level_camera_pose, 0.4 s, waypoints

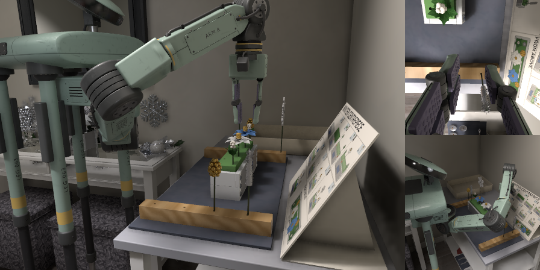R 107 127 759, -2 100 1, 95 2 -31, 30. Base. Camera 383, -1 22 98, 100 3 0
R527532440498600501595502469030 B500500500

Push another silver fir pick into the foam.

R525538412498600501595503469030
